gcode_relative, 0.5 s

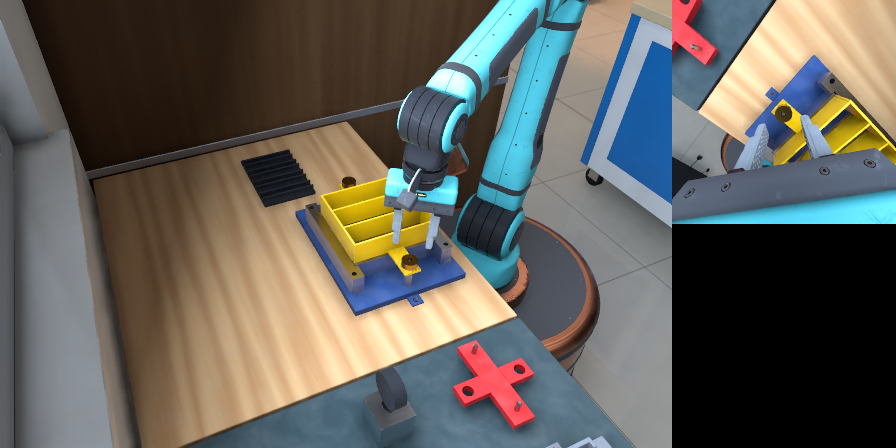R 475 64 126, 7 1 -100, 56 -83 3, 46. Camera 1054 467 765, -53 -54 -66, -71 70 0

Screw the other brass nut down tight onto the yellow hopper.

G91 G1 X-35.3 Y-5.8 Z68.5 A2.3 B-15.4 C-0.3 S45.7
